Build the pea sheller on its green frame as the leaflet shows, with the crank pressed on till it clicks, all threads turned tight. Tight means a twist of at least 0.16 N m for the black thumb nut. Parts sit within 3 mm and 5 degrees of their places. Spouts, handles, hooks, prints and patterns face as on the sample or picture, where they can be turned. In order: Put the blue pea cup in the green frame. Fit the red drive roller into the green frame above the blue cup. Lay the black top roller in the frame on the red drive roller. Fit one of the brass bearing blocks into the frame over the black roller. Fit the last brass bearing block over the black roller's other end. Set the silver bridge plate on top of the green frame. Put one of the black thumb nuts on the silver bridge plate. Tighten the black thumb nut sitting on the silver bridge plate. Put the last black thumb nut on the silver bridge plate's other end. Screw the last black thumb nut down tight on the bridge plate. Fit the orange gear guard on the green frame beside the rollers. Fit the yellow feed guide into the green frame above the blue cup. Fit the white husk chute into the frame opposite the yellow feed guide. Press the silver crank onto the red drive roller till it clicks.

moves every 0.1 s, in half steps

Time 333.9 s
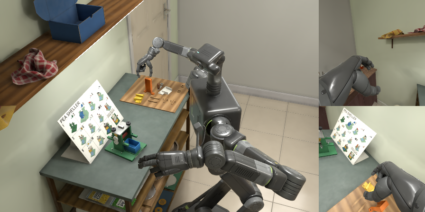C537 R465791727502597474400501494037t515511624i515582625m506544575r490540566l479539560e556759712 L484719462433565535573550547062t515492624i524415625m506415625r490460566l479461559e601739456

R517530586496554501500
R517532582496556501500
R515534575495556503500
R513538568495556503500
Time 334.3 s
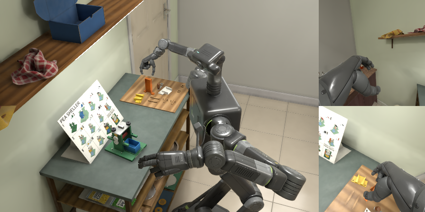C537 R468797743491595471405501532037t515511624i515582625m506544575r490540566l479539560e561759711 L484719462433565535573550547062t515492624i524415625m506415625r490460566l479461559e601739456

R511544561495552503500e517512493
R510552552497536503500
R505556542497520501500
R502548526
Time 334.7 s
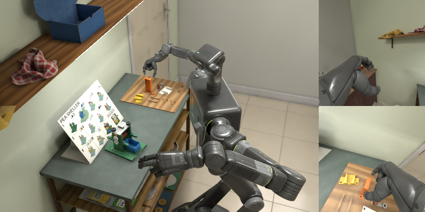C537 R470806753482594472416501554037t515511624i515582625m506544575r490540566l479539560e562762710 L484719462433565535573550547062t515492624i524415625m506415625r490460566l479461559e601739456

R497534509
R497518501502500501500
hold
hold
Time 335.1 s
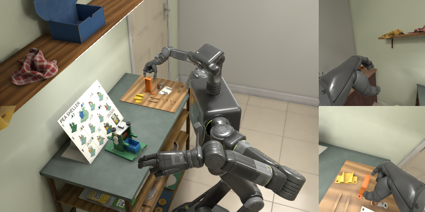C537 R470812756482594472417501556037t515511624i515582625m506544575r490540566l479539560e561763710 L484719462433565535573550547062t515492624i524415625m506415625r490460566l479461559e601739456

hold
hold
hold
R497498497
R496498494
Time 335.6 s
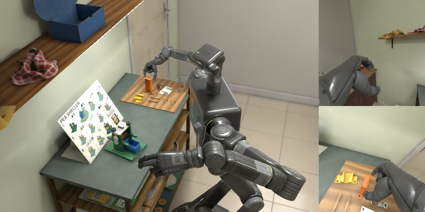C537 R470812756482594472417501556037t515511624i515582625m506544575r490540566l479539560e561763710 L484719462433565535573550547062t515492624i524415625m506415625r490460566l479461559e601739456

hold
hold
hold
R496508499
R496520499
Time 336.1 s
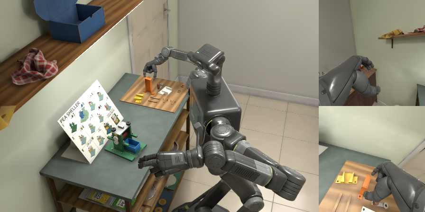C537 R470813755482594472417501556037t515511624i515582625m506544575r490540566l479539560e561763710 L484719462433565535573550547062t515492624i524415625m506415625r490460566l479461559e601739456

R494532498499498502500
R493538496
R493542496
R495540496
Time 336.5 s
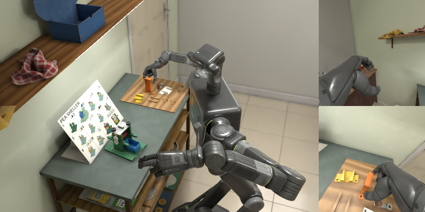C537 R469819755481594472417500555037t515511624i515582625m506544575r490540566l479539560e560766710 L484719462433565535573550547062t515492624i524415625m506415625r490460566l479461559e601739456

R497534495
R497530495
R497526495
R497524497
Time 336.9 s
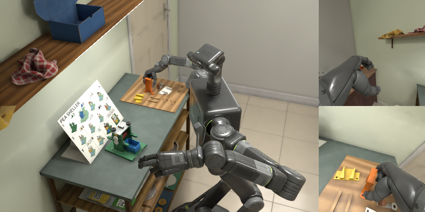C537 R469826754481594471417500555037t515511624i515582625m506544575r490540566l479539560e559768710 L484719462433565535573550547062t515492624i524415625m506415625r490460566l479461559e601739456

R497520497
R497516497t500503500i500498500
R497512497t500505500i500496500m500500499r500500499l500500499
R497510497t500502500i500498500r500499500
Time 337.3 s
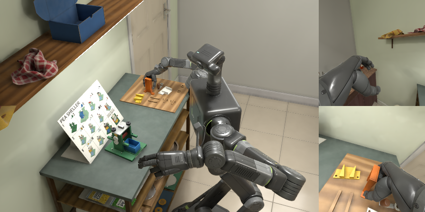C537 R469831754481594472417500555034t515513625i515581625m506544574r490540566l479539560e558769710 L484719462433565535573550547062t515492624i524415625m506415625r490460566l479461559e601739456

Rt500505500i500494500r500500499
Rt500499500i500501500r500500501
Rm500500501l500500501
Rt500504500i500495500
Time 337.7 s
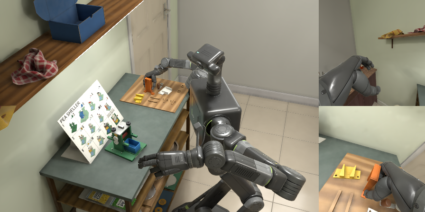C537 R468831754481594472417500555032t515514625i515579625m506544574r490540566l478539559e558769710 L484719462433565535573550547062t515492624i524415625m506415625r490460566l479461559e601739456

Rt500505500i500495500
Rt500505500i500495500r500500499
Ri500497500
Rt500508499i501490499m500500498r500500498l501500498
Rt501515497i502484497m500500497r500500497
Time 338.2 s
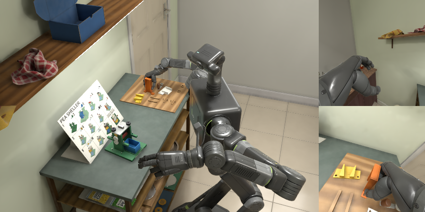C537 R468831754481594472417500555027t515518625i515575626m506544574r490540566l479539560e558769710 L484719462433565535573550547062t515492624i524415625m506415625r490460566l479461559e601739456

Rt501517496i502482496m500500497r500500497l501500497
Rt501519496i502481496m500500497r500500497
Rm500500497r500500497l501500497
Rm500500497r500500497
Rm500500497r500500497l500500498
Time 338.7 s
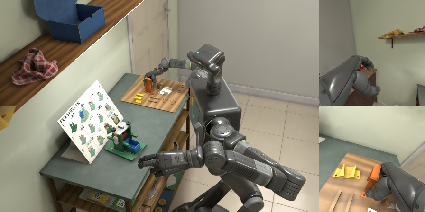C537 R468831754481594472417500555025t515519624i515574626m506544569r490540561l479539555e558769710 L484719462433565535573550547062t515492624i524415625m506415625r490460566l479461559e601739456

R498496499m500500497r500500497l500500498
R498486499
R499470497m500500497r500501498l500501498
R498448489
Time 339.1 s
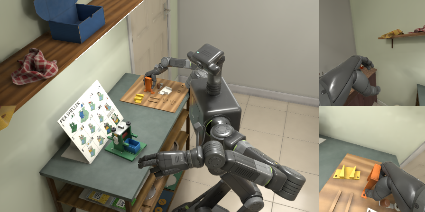C537 R468829754481594472417500555025t515519624i515574626m506544566r491540558l479539553e559768710 L484719462433565535573550547062t515492624i524415625m506415625r490460566l479461559e601739456

R497426478e526476498
R496416454t502518497m500501498r499501499l500501499e535474495
R495412429
R493420409
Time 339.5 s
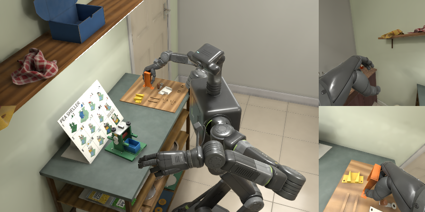C537 R468814746481594472417500555026t515518624i515574626m506545563r490541557l478541552e565763709 L484719462433565535573550547062t515492624i524415625m506415625r490460566l479461559e601739456

R490424399498496499500t502519496r500502499l500501499
R488436397498488499500e526486492
R487442394498480499500
R485446389498468499500
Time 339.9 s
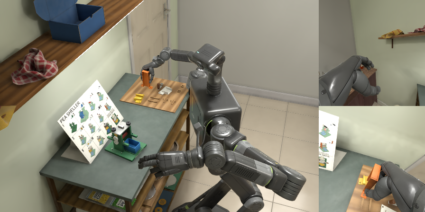C537 R466801726483594471413500550026t516519624i515574626m506545563r490543556l478542551e570759708 L484719462433565535573550547062t515492624i524415625m506415625r490460566l479461559e601739456

R483450389498458499500
R480454390497450501500e480502508
R481460394496444501500e466508512
R480462396496440499500
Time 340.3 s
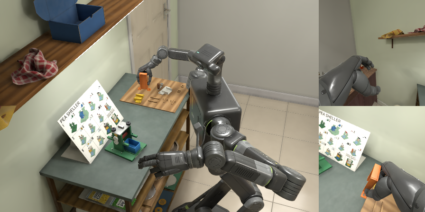C537 R464792705493594466402500520026t516519624i515574626m506545563r490543556l478542551e567758709 L484719462433565535573550547062t515492624i524415625m506415625r490460566l479461559e601739456

R478466402498440499500
R476468401498440499500
R475470399498442499500
R473472398498442499500
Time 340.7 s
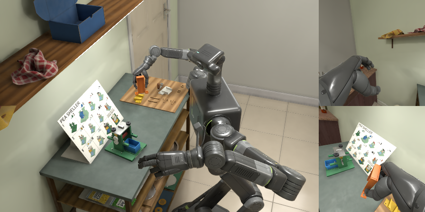C537 R460786685508594465402501480026t516519624i515574626m506545563r490543556l478542551e555756713 L484719462433565535573550547062t515492624i524415625m506415625r490460566l479461559e601739456

R474474396498440499500e415488514
R472476400496440499500
R471478397496440499500
R471484399498442499500
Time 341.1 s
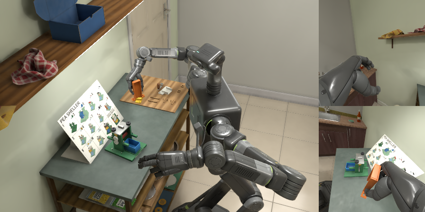C537 R455781665522593470418501442026t516519624i515574626m506545563r490543556l478542551e536751715 L484719462433565535573550547062t515492624i524415625m506415625r490460566l479461559e601739456

R470486401498442499500
R469486403498442499500
R467488404499442497500
R466490406499442497500
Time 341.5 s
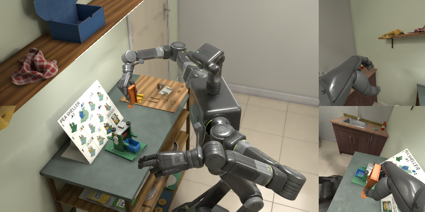C537 R450778647532593481447501415026t516519624i515574626m506545563r490543556l478542551e513743712 L484719462433565535573550547062t515492624i524415625m506415625r490460566l479461559e602739456

R468494407498442499500
R469496411498442499500
R467500415498442499500
R466502419498442499500
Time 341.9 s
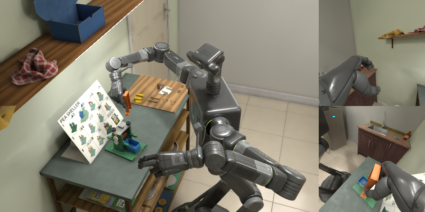C537 R444778629539592494485500401026t516519624i515574626m506545563r490543556l478542551e489739700 L484719462433565535573550547062t515492624i524415625m506415625r490460566l479461559e602739456

R465504421498442499500e399486405
R469508424501442498500e408488397
R469512428501442498500e412492386
R470514433500442500500
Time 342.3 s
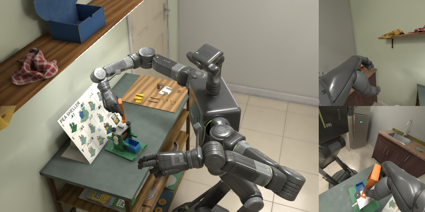C537 R438779615539592510525500403026t516519624i515574626m506545563r490543556l478542551e470737680 L483719462433565535573550547062t515492624i524415625m506415625r490460566l479461559e601739456

R470518439500442500500
R472522446500442500500
R473528449501440498500
R472538452500440500500
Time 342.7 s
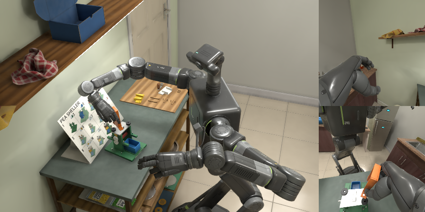C537 R432784604533591524560499420026t516519624i515574626m506545563r490543556l478542551e459739656 L483719462433565535573550547062t515492624i524415625m506415625r490460566l479461559e601739456

R470552456500442500500
R469576466500454500500e489532376
R473598480500466500500e495534384
R478608508500480500500e502540427 Le501498498
